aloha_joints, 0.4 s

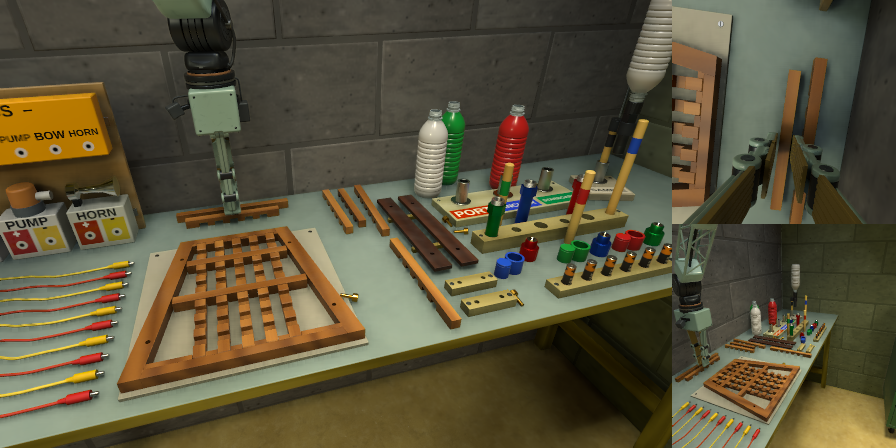R joints 20 67 68 0 46 70, 951 -342 49, 0 0 -100, 100 -1 0, 20. Torso joints 221. Base. Camera 152 -356 429, 84 -23 -50, -27 -96 -2
[0.354, 1.166, 1.180, -0.004, 0.794, 1.224, 0.11, 0.221, 0.000, 0.000, 0.000]

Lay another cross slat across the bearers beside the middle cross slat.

[0.354, 1.179, 1.176, -0.003, 0.784, 1.225, 0.11, 0.221, 0.000, 0.000, 0.000]
